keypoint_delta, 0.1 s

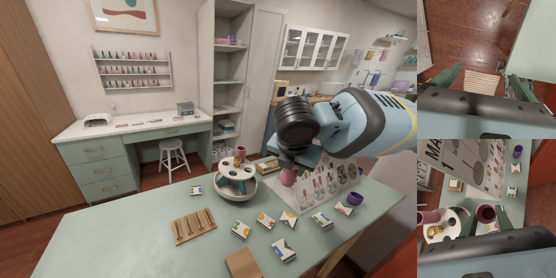R 250 262 337, 39 84 37, 67 1 -74, 40. L -477 304 -53, -1 100 1, 93 0 37, 110. Base. Camera 474, 0 44 90, 100 0 0

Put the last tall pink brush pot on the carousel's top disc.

R443502488480500503487500523 L499500500501500500501501500 B500500500
